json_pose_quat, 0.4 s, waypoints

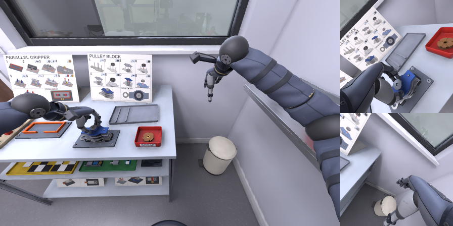R 619 -112 203, 0 0 -100, 100 0 0, 96, tips 15 -12 123, 21 106 124, 4 106 125, -13 107 122, -28 104 102. L 455 388 86, -1 0 -100, -98 18 1, 32, tips 15 -23 124, 24 -70 125, 6 -70 125, -10 -41 66, -21 -40 59. Base. Camera 133 9 491, 74 8 -66, 11 -99 0
{"right": {"position": [0.619, -0.112, 0.203], "rotation": [0.000, -0.707, -0.707, 0.000], "gripper": 0.096, "thumb": [0.015, -0.012, 0.123], "index": [0.021, 0.106, 0.124], "middle": [0.004, 0.106, 0.125], "ring": [-0.013, 0.107, 0.122], "little": [-0.028, 0.104, 0.102]}, "left": {"position": [0.455, 0.388, 0.086], "rotation": [0.001, 0.641, -0.768, -0.003], "gripper": 0.032, "thumb": [0.015, -0.023, 0.124], "index": [0.024, -0.070, 0.125], "middle": [0.006, -0.070, 0.125], "ring": [-0.010, -0.041, 0.066], "little": [-0.021, -0.040, 0.059]}, "base": [0.000, 0.000, 0.000]}

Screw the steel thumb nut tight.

{"left": {"position": [0.456, 0.388, 0.085], "rotation": [0.001, 0.885, -0.466, 0.000], "ring": [-0.010, -0.041, 0.065], "little": [-0.022, -0.039, 0.060]}}
